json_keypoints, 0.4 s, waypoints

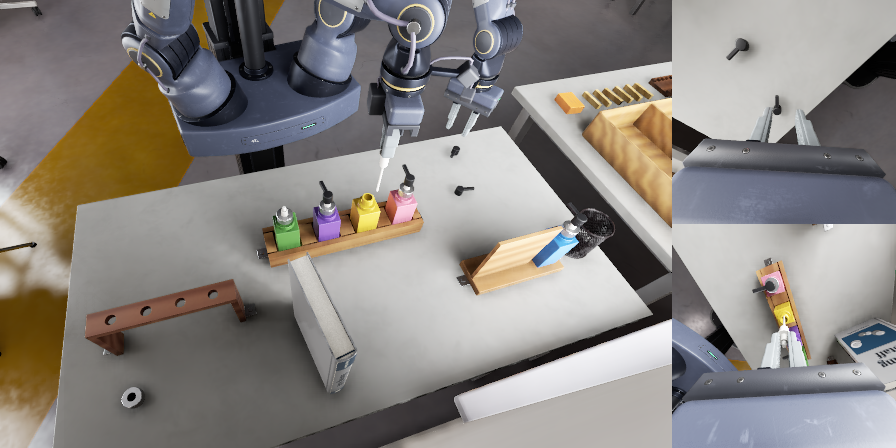R 467 83 263, 0 0 -100, 92 -39 0, 11. L 349 386 112, -1 0 -100, -89 -46 1, 33. Base. Camera 826 -215 693, -48 28 -83, 44 90 5
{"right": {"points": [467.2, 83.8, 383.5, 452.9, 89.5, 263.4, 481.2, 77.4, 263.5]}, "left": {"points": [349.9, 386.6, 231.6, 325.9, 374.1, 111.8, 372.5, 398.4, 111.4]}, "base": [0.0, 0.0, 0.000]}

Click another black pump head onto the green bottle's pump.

{"right": {"points": [467.3, 86.6, 380.8, 455.3, 91.5, 260.8, 479.2, 81.4, 260.8]}, "left": {"points": [342.9, 426.9, 180.6, 319.9, 413.3, 60.7, 364.9, 440.7, 60.5]}, "base": [0.0, 0.1, 0.000]}
